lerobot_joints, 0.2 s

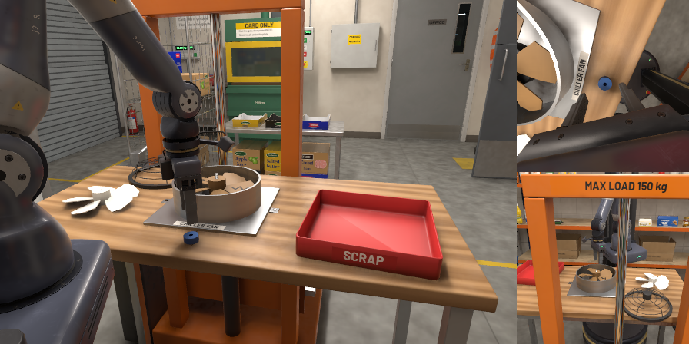R joints 56 24 120 0 35 -154, 225 -246 71, 1 -1 -100, -99 -14 -1, 60. Torso joints 545. Base. Camera -437 -262 373, 93 -18 -33, -20 -98 -2
{"j1.pos": 56.1, "j2.pos": 24.1, "j3.pos": 120.1, "j4.pos": 0.2, "j5.pos": 35.1, "j6.pos": -154.3, "grip.pos": 54, "t1.pos": 544.6, "forward.pos": 0.0, "left.pos": 0.0, "turn_left.pos": 0.0}

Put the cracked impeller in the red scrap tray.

{"j1.pos": 54.0, "j2.pos": 19.2, "j3.pos": 114.6, "j4.pos": 0.1, "j5.pos": 45.6, "j6.pos": -152.2, "grip.pos": 54, "t1.pos": 544.5, "forward.pos": 0.0, "left.pos": -0.1, "turn_left.pos": 0.0}
